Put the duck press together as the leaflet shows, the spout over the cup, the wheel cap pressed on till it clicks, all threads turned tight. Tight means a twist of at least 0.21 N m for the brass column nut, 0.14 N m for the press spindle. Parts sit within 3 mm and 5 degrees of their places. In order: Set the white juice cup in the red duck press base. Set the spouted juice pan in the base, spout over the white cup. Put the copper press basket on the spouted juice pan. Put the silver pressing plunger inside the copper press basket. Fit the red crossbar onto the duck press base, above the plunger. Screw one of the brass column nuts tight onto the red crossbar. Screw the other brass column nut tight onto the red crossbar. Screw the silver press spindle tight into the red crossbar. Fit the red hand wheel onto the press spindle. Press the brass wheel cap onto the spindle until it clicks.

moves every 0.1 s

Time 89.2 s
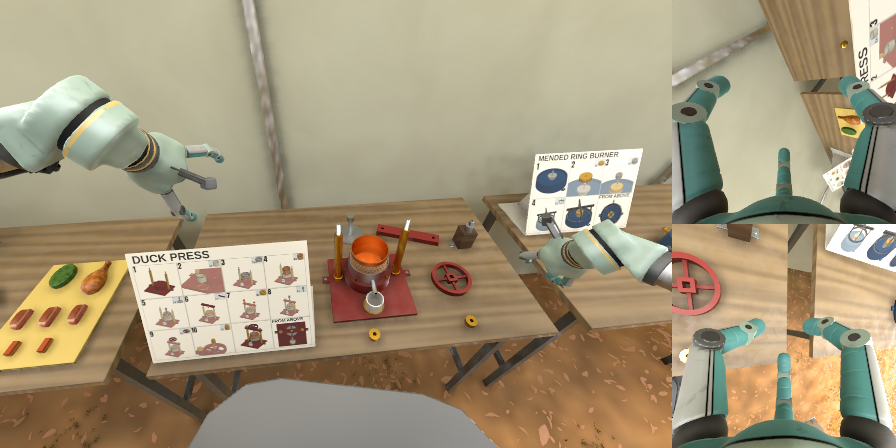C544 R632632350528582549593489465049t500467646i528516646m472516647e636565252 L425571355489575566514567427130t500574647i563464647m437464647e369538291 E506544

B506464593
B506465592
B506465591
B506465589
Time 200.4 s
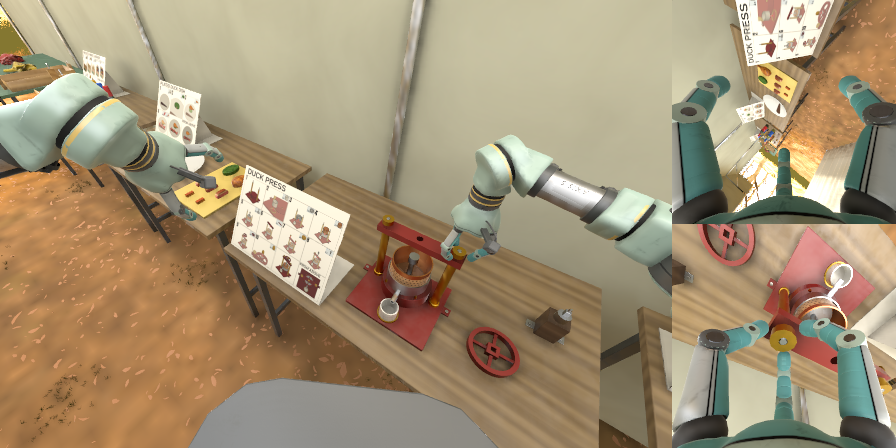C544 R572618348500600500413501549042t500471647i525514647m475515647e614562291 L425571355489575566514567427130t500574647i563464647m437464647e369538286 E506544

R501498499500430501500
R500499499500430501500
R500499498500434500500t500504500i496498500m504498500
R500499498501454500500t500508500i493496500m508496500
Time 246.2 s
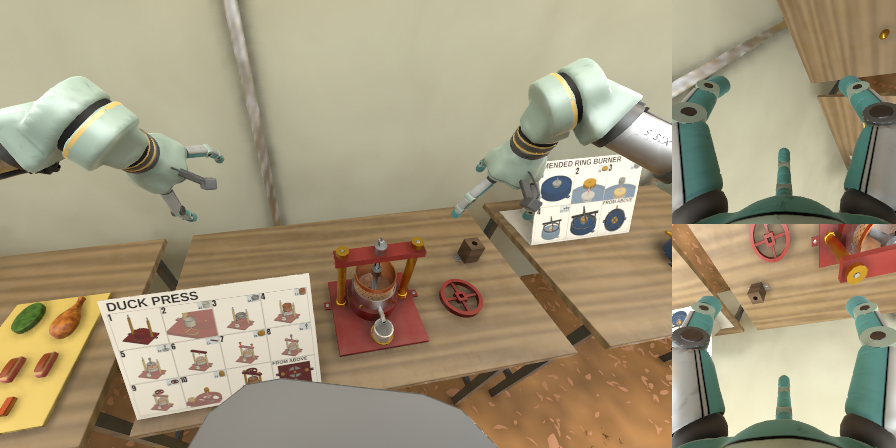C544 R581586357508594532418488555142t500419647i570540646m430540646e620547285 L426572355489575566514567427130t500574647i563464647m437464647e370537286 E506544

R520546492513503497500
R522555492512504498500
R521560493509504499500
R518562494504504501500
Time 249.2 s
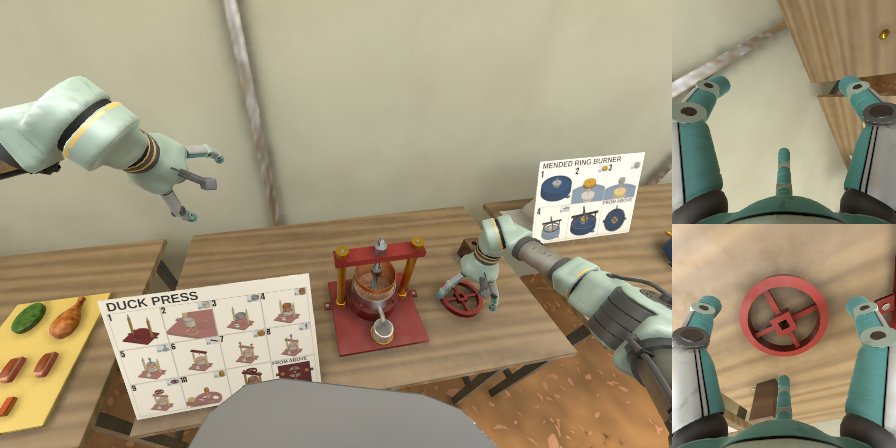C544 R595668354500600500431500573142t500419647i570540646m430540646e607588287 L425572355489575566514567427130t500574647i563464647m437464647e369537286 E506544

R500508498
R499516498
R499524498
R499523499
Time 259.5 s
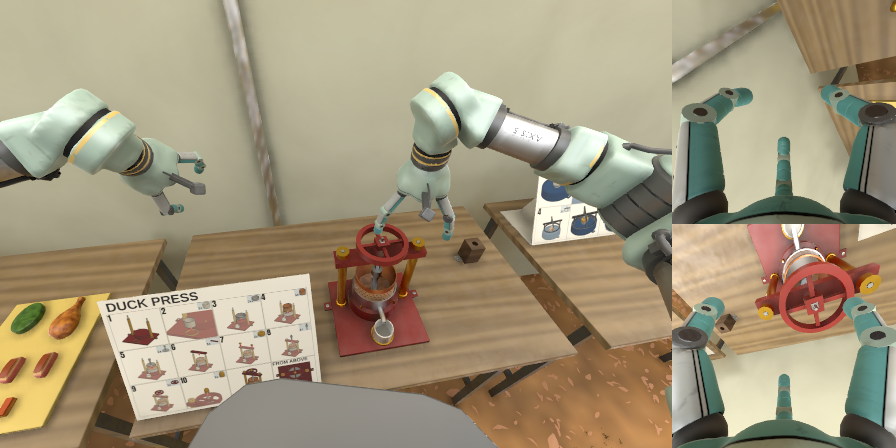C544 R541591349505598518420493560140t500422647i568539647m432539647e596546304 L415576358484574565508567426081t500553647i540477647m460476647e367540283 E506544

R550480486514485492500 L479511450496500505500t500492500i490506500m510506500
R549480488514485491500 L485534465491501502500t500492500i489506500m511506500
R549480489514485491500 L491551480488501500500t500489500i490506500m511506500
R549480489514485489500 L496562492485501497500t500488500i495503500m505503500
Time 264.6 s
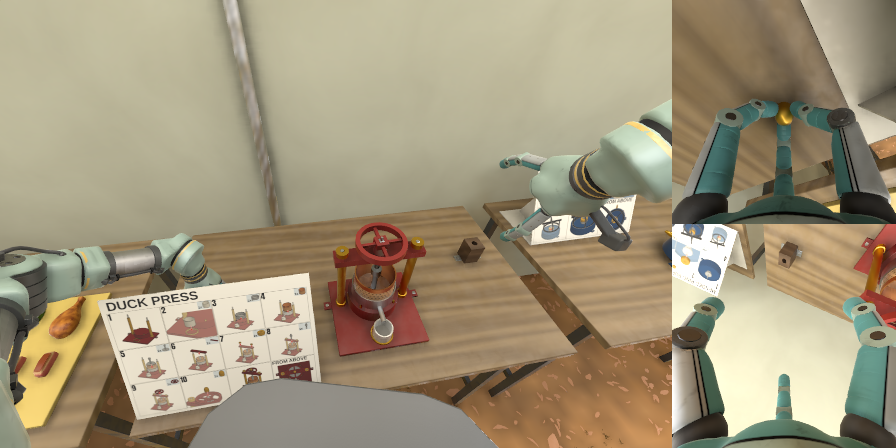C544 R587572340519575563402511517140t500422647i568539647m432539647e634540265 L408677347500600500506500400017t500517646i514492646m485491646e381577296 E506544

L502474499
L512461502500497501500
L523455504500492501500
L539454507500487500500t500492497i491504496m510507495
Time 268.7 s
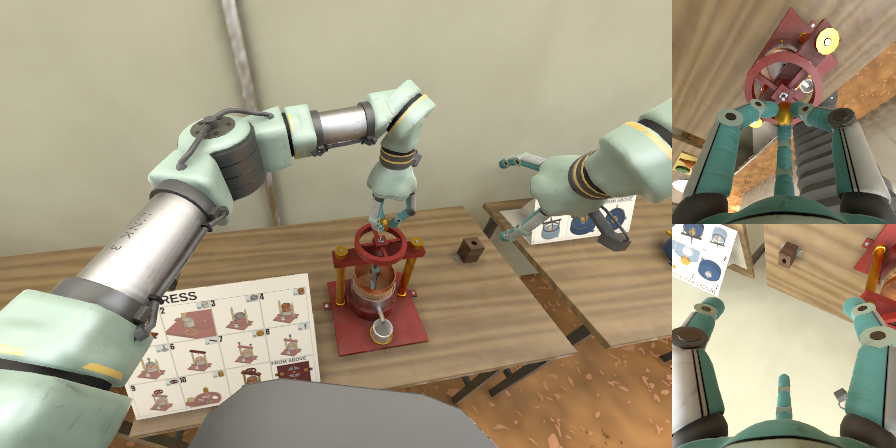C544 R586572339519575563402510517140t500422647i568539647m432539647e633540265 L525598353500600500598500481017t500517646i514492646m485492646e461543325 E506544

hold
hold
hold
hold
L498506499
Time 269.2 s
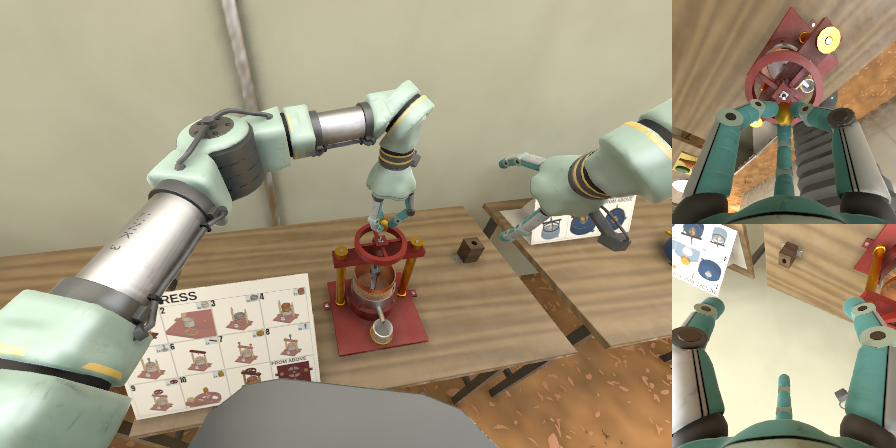C544 R586572339519575563402510517140t500422647i568539647m432539647e633540265 L525598353500600500598500481017t500517646i514492646m485492646e460543325 E506544

L498513499
L497519499
L497518498
L497515498t500493497i495504498
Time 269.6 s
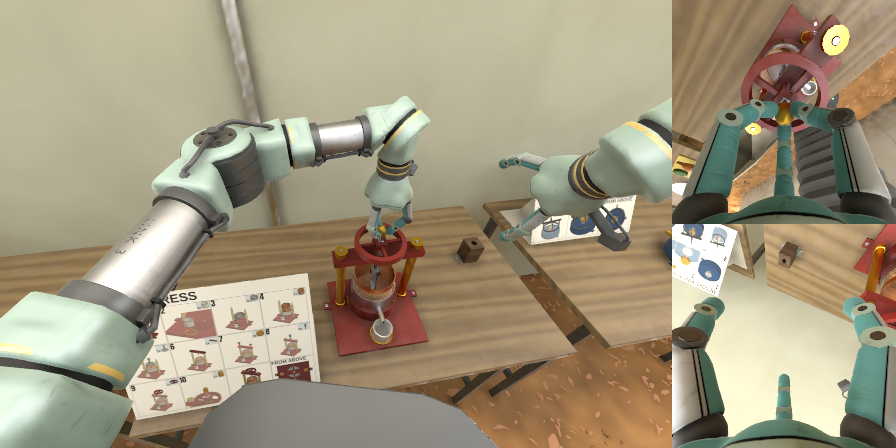C544 R586572339519575563402510517140t500422647i568539647m432539647e633540265 L525605353499600499598500481017t500517646i514492646m485492646e460546325 E506544

L498511498
hold
L499502499
hold
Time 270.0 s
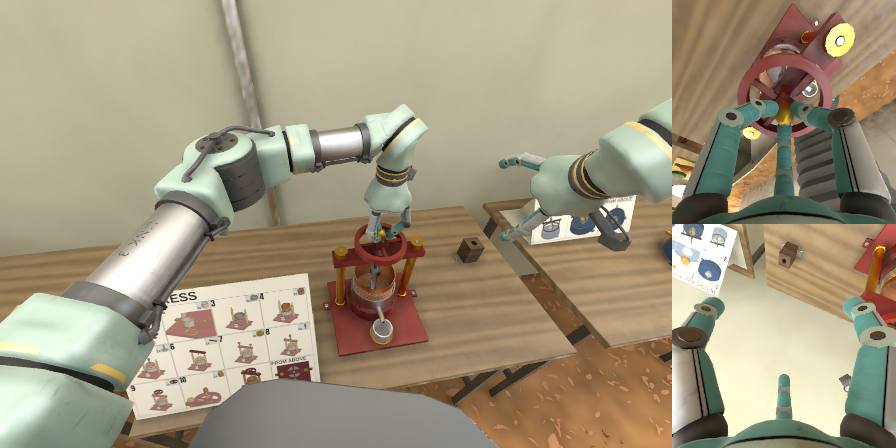C544 R586572339519575563402510517140t500422647i568539647m432539647e633540265 L525607353500600499598500481017t500517646i514492646m485492646e459548326 E506544

hold
hold
L498501498t500490496i491504496m511508495
L498503498t500491496i490505495m511507494
L498504499t500497499i497502499m504503499
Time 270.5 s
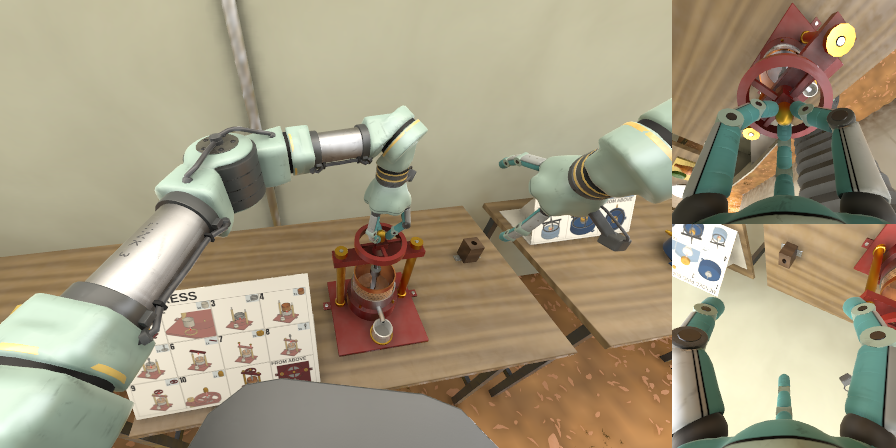C544 R586572339519575563402510517140t500422647i568539647m432539647e633540265 L525608353500600500598500481017t500517646i514492646m485492646e459549326 E506544

Lt500501500i501500500m499500500
Lt500503500i502499500m498499500
Lt500503500i503498500m497498499
hold
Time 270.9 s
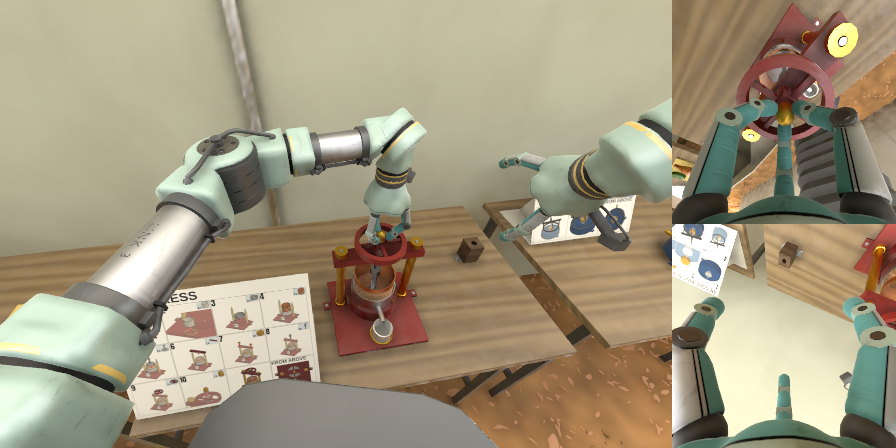C544 R586572340519575563402510517140t500422647i568539647m432539647e633540265 L525609353500600500598500481022t500520646i516492646m483491646e459549326 E506544

hold
L499498498t500501500i502499500m499499500
L499497498i502499500m499499501
L499491498t500501500
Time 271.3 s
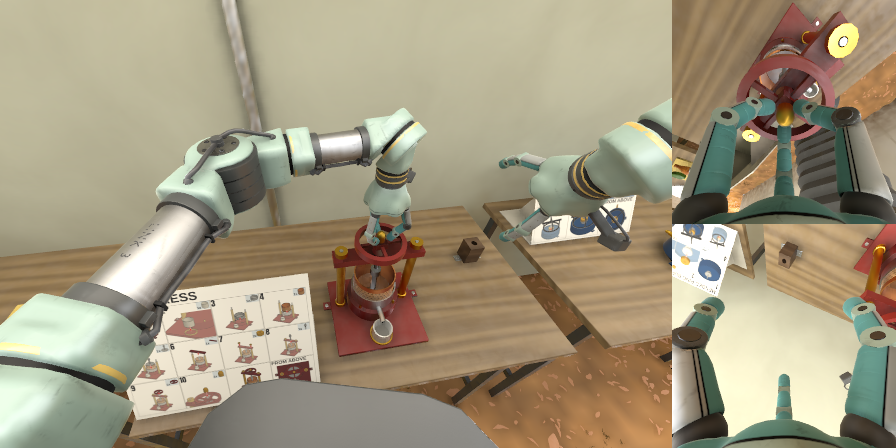C544 R586572339519575563402510517140t500422647i568539647m432539647e633540265 L525608353500600500598500481026t500521646i518490646m481489646e459549325 E506544

L499484498
L498479498
L498478498501500499500i500499500
L498485498
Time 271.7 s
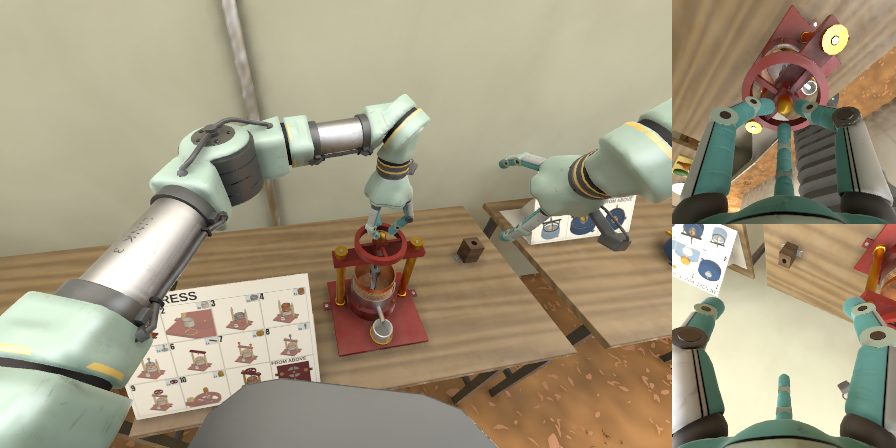C544 R586572339519575563402510517140t500422647i568539647m432539647e633540265 L525602353500600500598500481027t500521646i519489646m481489647e459546325 E506544

hold
hold
Lt500497500i497502500m504502500
Lt500496500
Lt500496500i497502500m505502500
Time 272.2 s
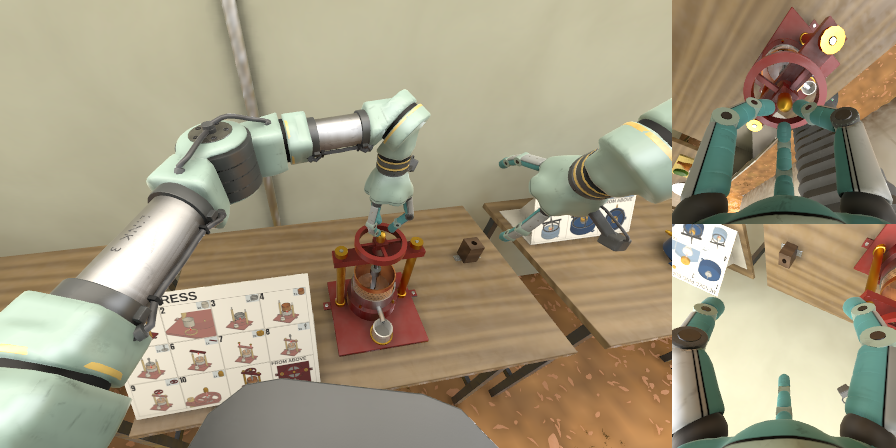C544 R586572339519575563402510517140t500422647i568539647m432539647e633540265 L525601353500600500598500481023t500519646i517490646m483490647e459544325 E506544

Lt500496500i496502500m505503500
Lt500496500m505503500
Lt500496500i496502500m505503499
Lt500496500i496502500m505503499
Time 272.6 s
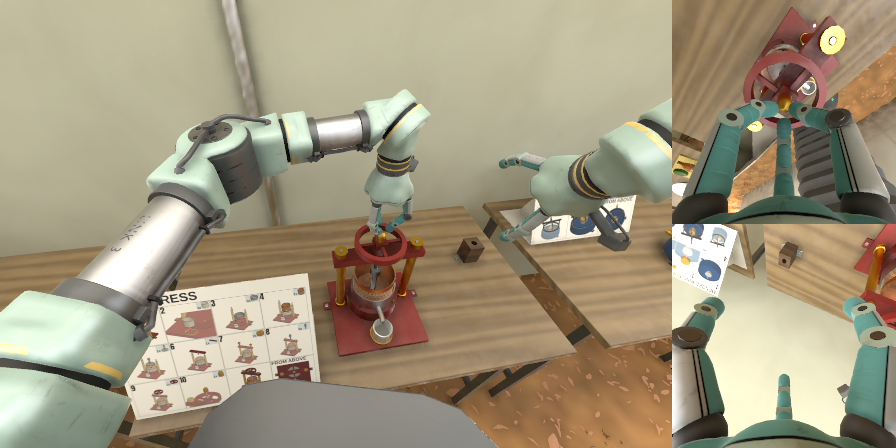C544 R586572339519575563402510517140t500422647i568539647m432539647e633540265 L525601353500600500598500481013t500514646i513492646m488493647e459545325 E506544

Lt500496500i496502500m504503500
Lt500496500i496502500m504502500
Lt500496500i496503500m504502500
Lt500496500i496503500m504502500
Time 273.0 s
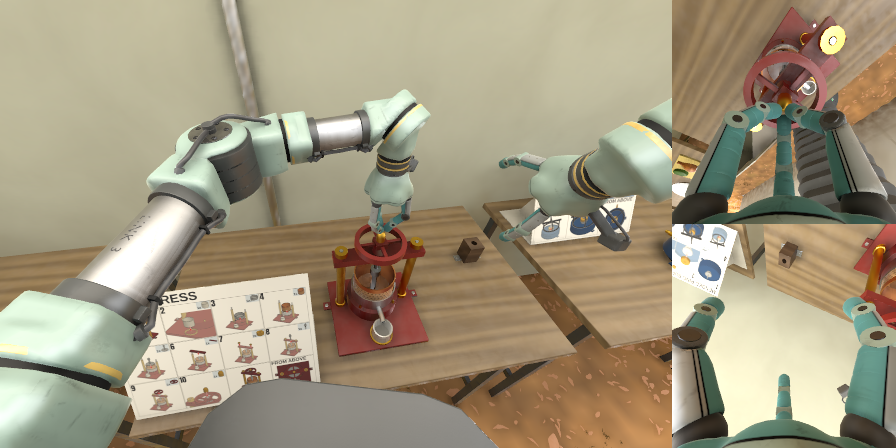C544 R586572339519575563402510517140t500422647i568539647m432539647e633540265 L525601353500600500598500481003t500510646i509494647m493496647e459545325 E506544

Lt500496500i496503500
Lt500495500i495503500m503502500
L499502498t500497498i496502497m505503497
L499505498t500495497i494503496m507504496
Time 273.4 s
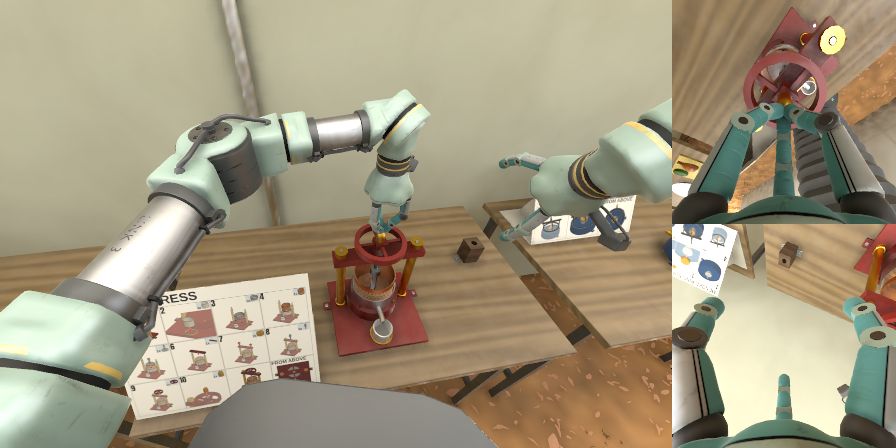C544 R586572339519575563402510517140t500422647i568539647m432539647e633540265 L525601353500600500598500481000t500508648i507496648m494496648e459545325 E506544

L499509498t500495497i494504496
L498510499m507504497
L498511499
Re500501501 L498514500e504514500
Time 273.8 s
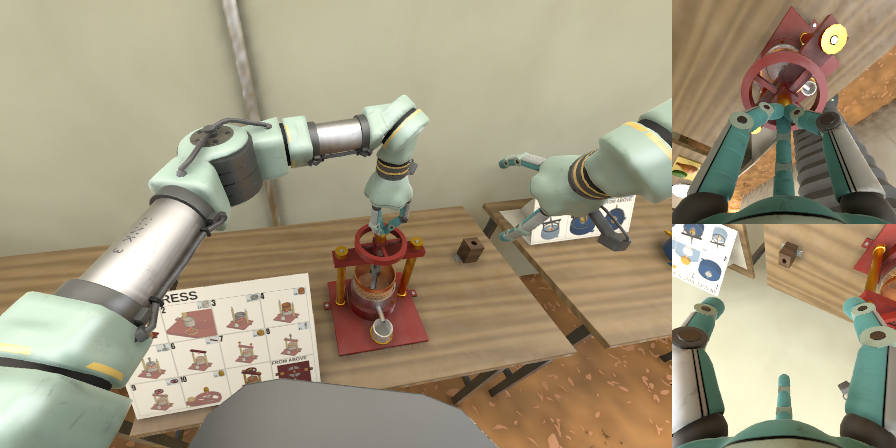C544 R586572340519575563402511517140t500422647i568539647m432539647e633540265 L525603353501600501598500481000t500508647i507497647m495497647e459546326 E506544

L499514500t500492497i490505496m509506496
hold
L499508500
L499503500i491504495
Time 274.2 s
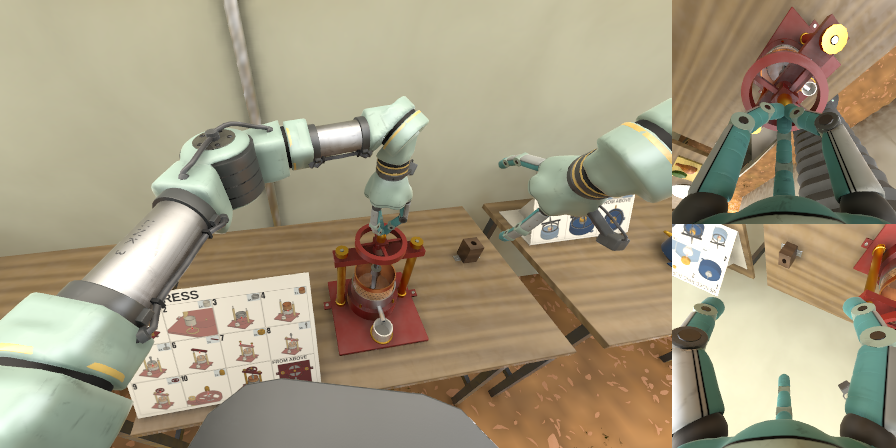C544 R587572340519575563402510517140t500422647i568539647m432539647e633540266 L525604354501600501598500481000t500508648i507497647m495497647e460547327 E506544

L499497500m509505495
L499493500m509505495
L499493499t500498498i496501497m504502497
L498493498t500508499i505496499m494497499
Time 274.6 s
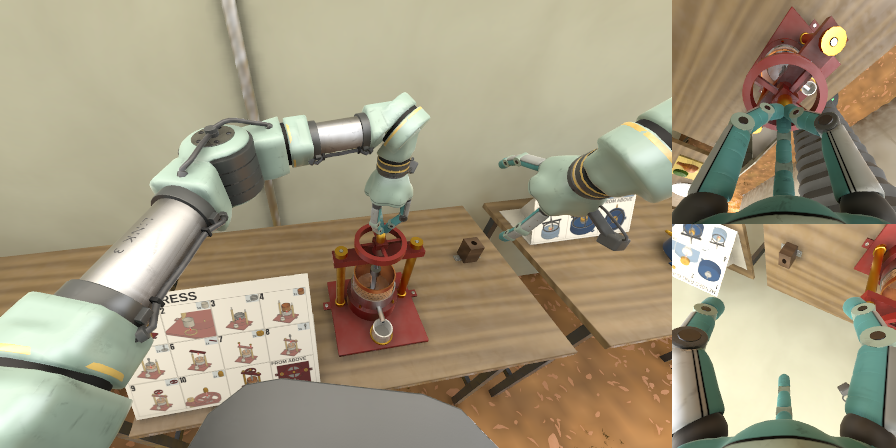C544 R586573340519575563402510517140t500422647i568539647m432539647e633540264 L525602353500600500598500481000t500507647i507496647m494497648e459546325 E506544

Lt500514499i511493499m487493499
Lt500513500i511493500
hold
Lm495497500
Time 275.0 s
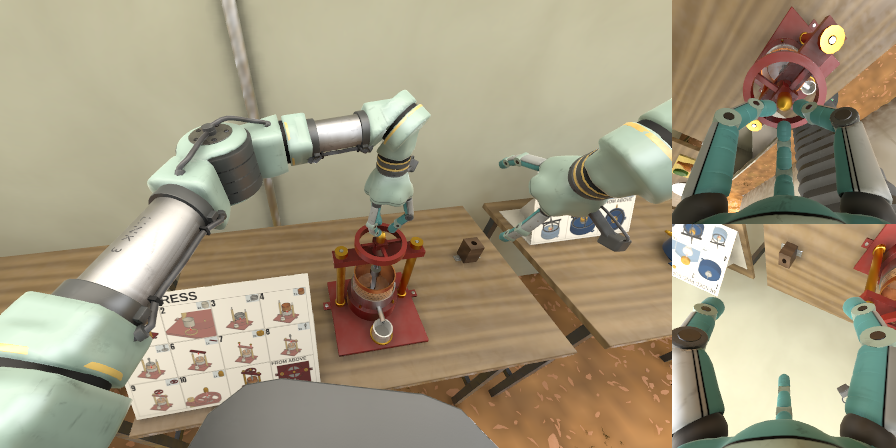C544 R586572339519575563402511517140t500422647i568539647m432539647e633540265 L525601353500600500598500481024t500521647i517490646m483490646e459545326 E506544

Li502499500
L499500499
L499506499
L498512498
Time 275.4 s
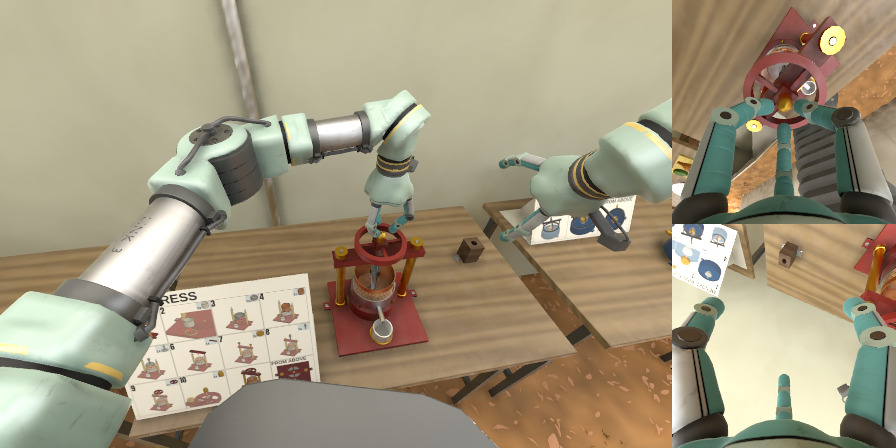C544 R586573339519575563402510517140t500422647i568539647m432539647e633540265 L525602353500600500598500481028t500522647i519489646m481489646e459545325 E506544

L498517498
L498517499
L499512499
hold
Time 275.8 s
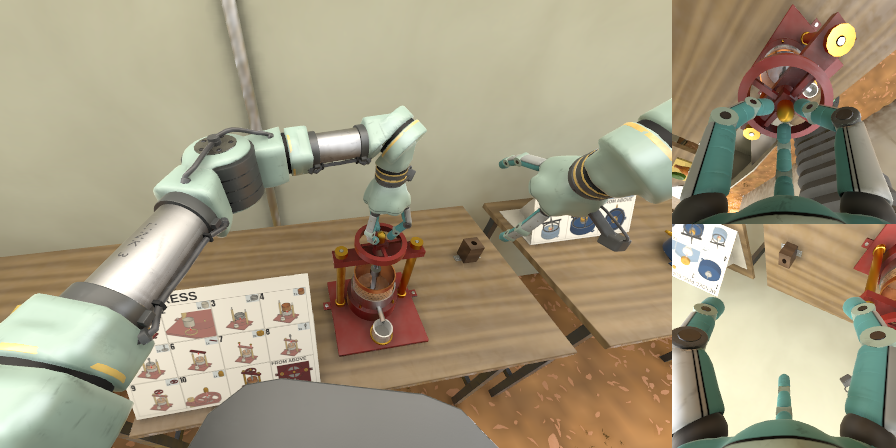C544 R586573339519575563402510517140t500422647i568539647m432539647e633540265 L524608353500600500598500481028t500522647i519489646m481489646e459549326 E506544

L499500498
hold
Lt500494500i496502500m504502500
hold
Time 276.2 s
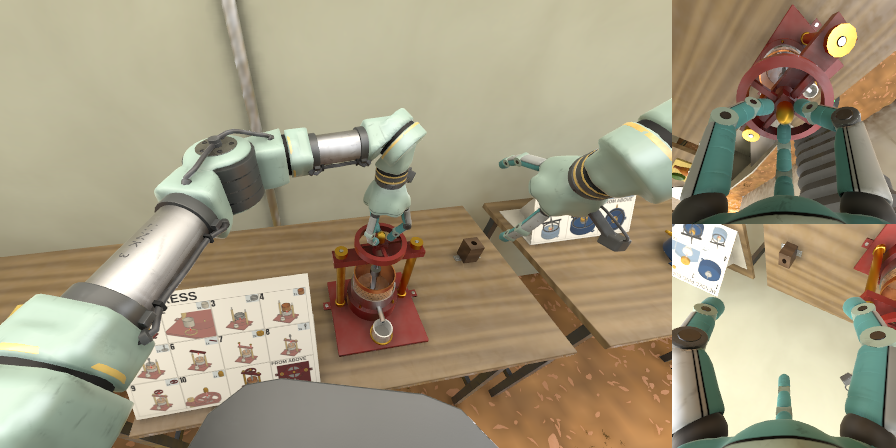C544 R586573339519575563402510517140t500422647i568539647m432539647e633540265 L525608353500600500598500481026t500521647i518489647m481489646e459550326 E506544

Li496502500m504502500
Lt500497498i498501499m502501499
Lt500494497i495503497m505503497
L498498499t500492496i492505495m508505495
L498497499t500490496i490506495m510506495
Lt500487494i487508493m513508493
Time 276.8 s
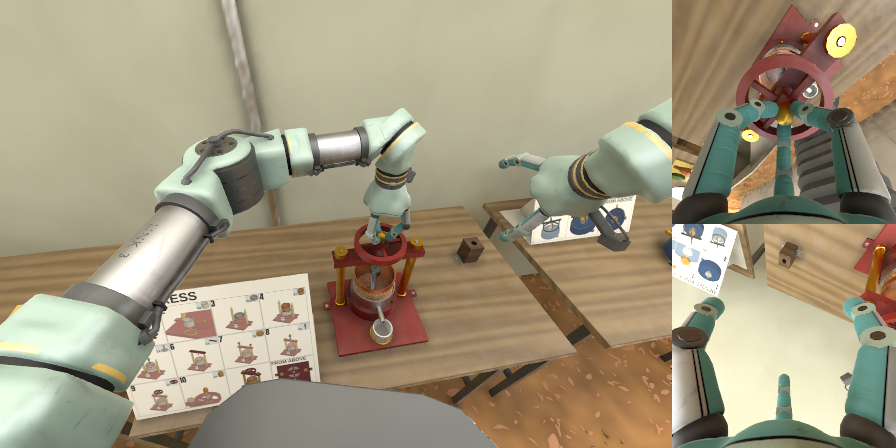C544 R586573339519575563402510517140t500422647i568539647m432539647e633540265 L525608353500600500598500481016t500516646i513492645m486492645e459550326 E506544

Lt500486493i486508492m515508492
Lt500487493m514508492
Li487508493
Lt500488494i488507493m513508493
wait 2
Lt500494498i494504497m507504497
Lt500499500i499500500m501500500
Lt500501500i501499500m499499500
Lt500502500i502499500m498499500
Lt500503499i503498499m497498499
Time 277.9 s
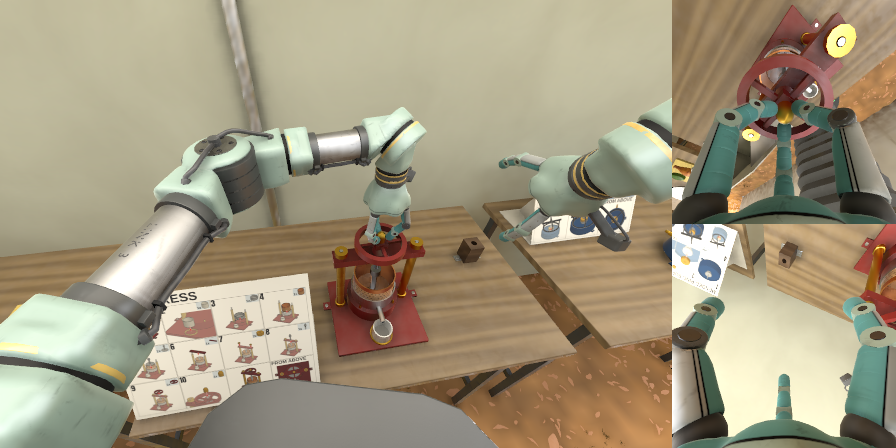C544 R586572339519575563402510517140t500422647i568539647m432539647e633540265 L525608353500600500598500481021t500519647i515491646m484491646e459549326 E506544

hold
Li502499500m499499500
Lt500502500i502499501
Li502499501m499499501
Li502499501
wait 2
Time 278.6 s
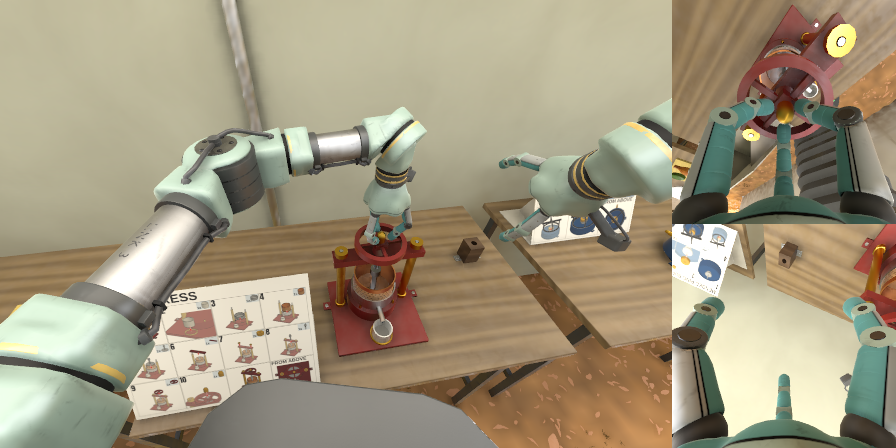C544 R586573339519575563402510517140t500422647i568539647m432539647e633540265 L525608353500600500598500481028t500523646i519489646m481489646e459549326 E506544

L498487498m499500500
L498475499t500505500i505498500m495498500
L495461500502501499500t500513500i512493500m488493500
L490456500505502499500t500520500i518490500m482489500
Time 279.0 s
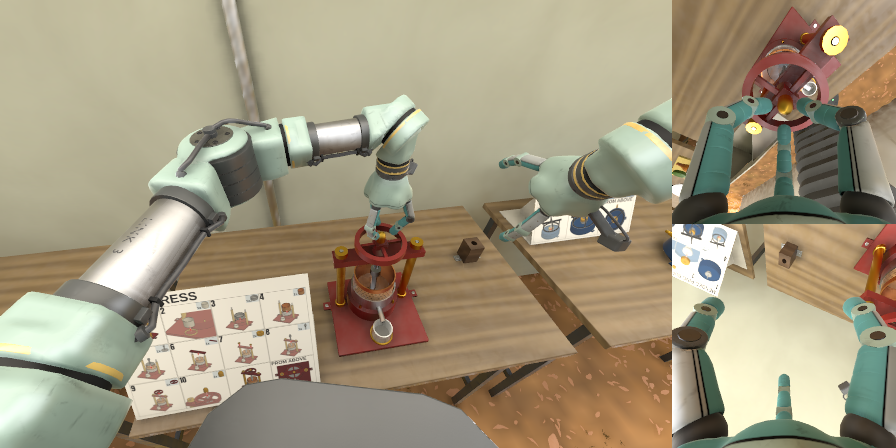C544 R586573339519575563402510517140t500422647i568539647m432539647e633540264 L524602353500600501598500481038t500528647i523487646m477487646e458545325 E506544

L479461502511504497500t500520500i519489500m481489500e473481502
L469471504516506496500
L460480506520507495500i507496500m493496500
L458483507521508495500
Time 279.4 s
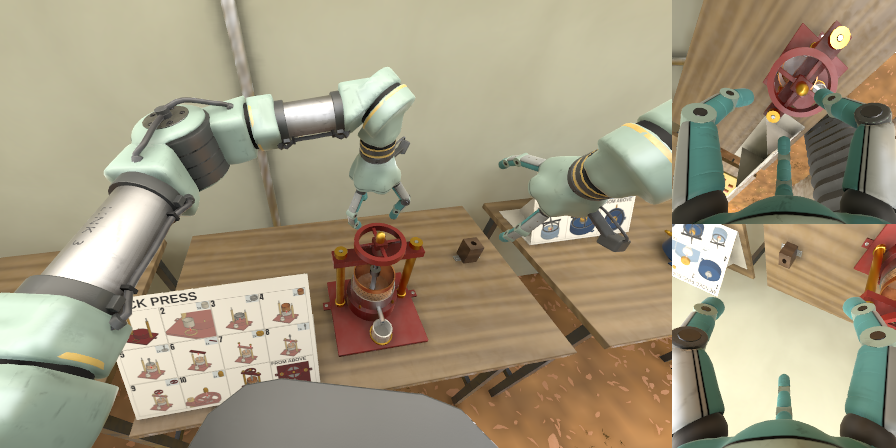C544 R586573339519575563402510517140t500422647i568539647m432539647e632540265 L516591355505598517597499475078t500547647i541477646m459476646e445540326 E506544

L457483507521508496500t500501500
L457482507521509497500
L454482508522509499500
L450481509522509500500
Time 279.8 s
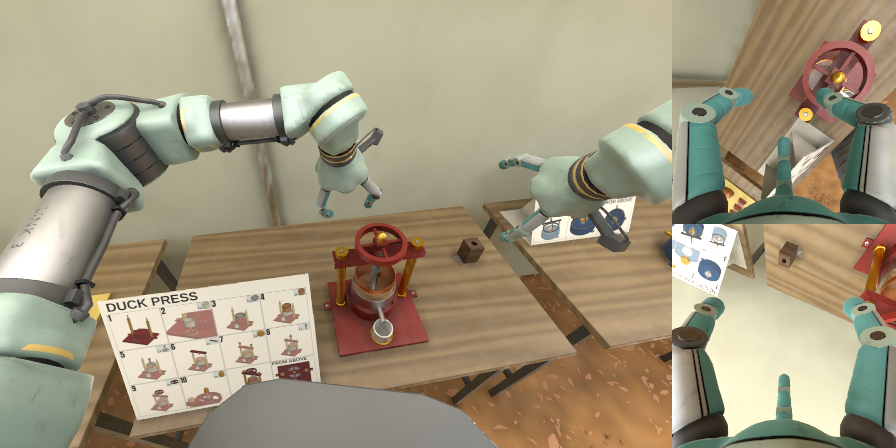C544 R587573339519575563402510517140t500422647i568539647m432539647e633540264 L502585359512591540594503465079t500548647i541476646m459476646e426538324 E506544

L445479511522509503500
L442478512521509504500e443498478
L442478512519509506500e447499476
L445479511517508507500
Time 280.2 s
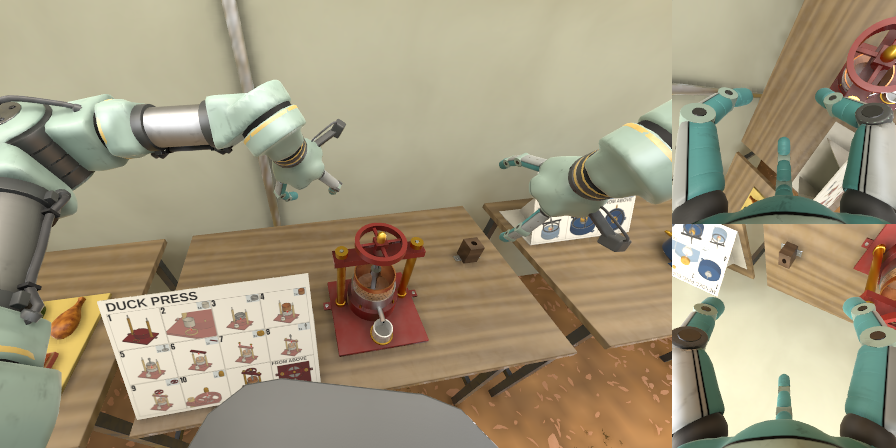C544 R587573340519575563402510517140t500422647i568539647m432539647e633540265 L483578364515578560589516458079t500548647i541476646m459476646e405536317 E506544

L454482509514506507500
L466486507510504506500
L480492503506502503500
hold
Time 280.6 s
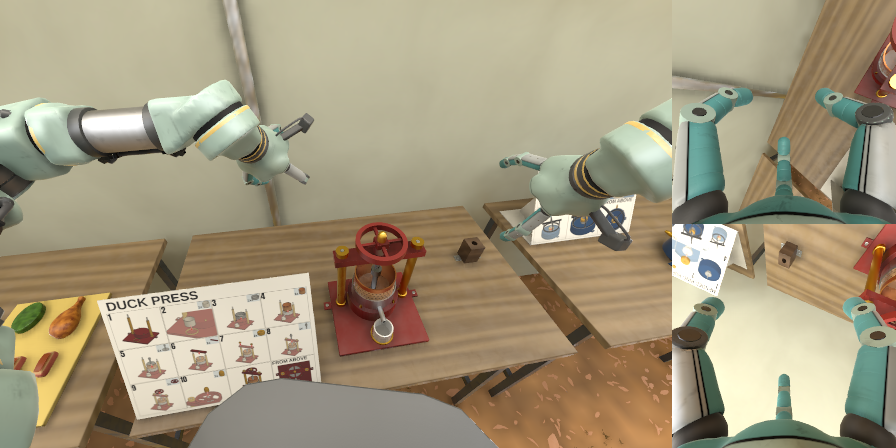C544 R587572340519575563402511517140t500422647i568539647m432539647e634540265 L470572367514570570585528455079t500548647i541476646m459476646e394535310 E506544

L498498499
hold
hold
hold
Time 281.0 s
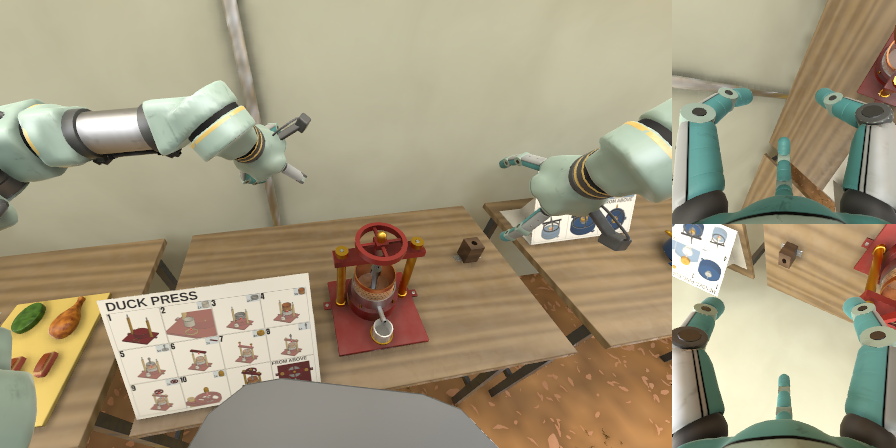C544 R587572340519575563402511517140t500422647i568539647m432539647e633540265 L470572367514570570585528455079t500548647i541476646m459476646e393535310 E506544

L499499499
hold
hold
hold
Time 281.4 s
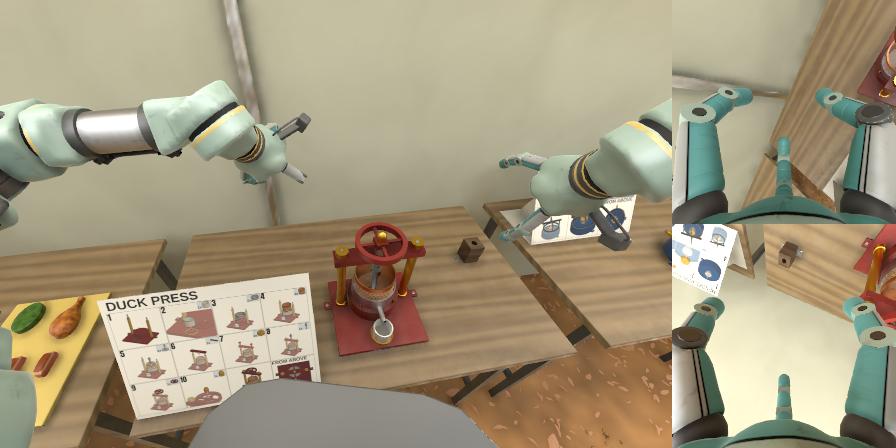C544 R587572340519575563402511517140t500422647i568539647m432539647e633540265 L470572367514570570585528455079t500548647i541476646m459476646e393535310 E506544

hold
hold
hold
hold
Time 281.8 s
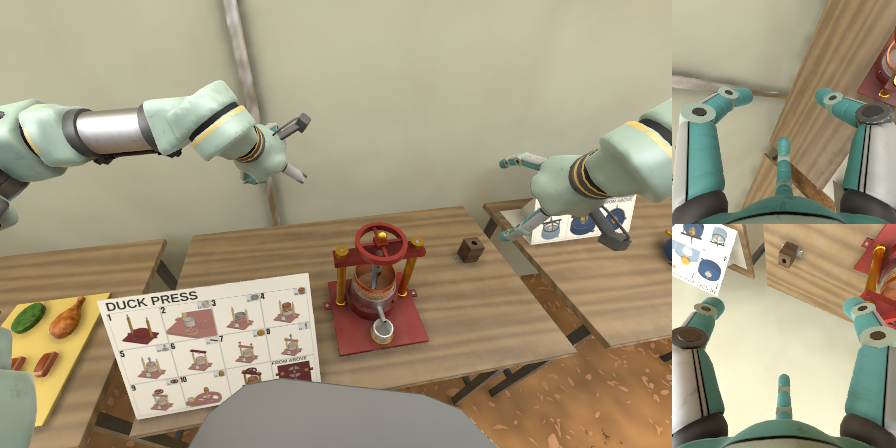C544 R587572340519575563402511517140t500422647i568539647m432539647e633540265 L470572367514570570585528455079t500548646i541476646m459476646e393535310 E506544

done
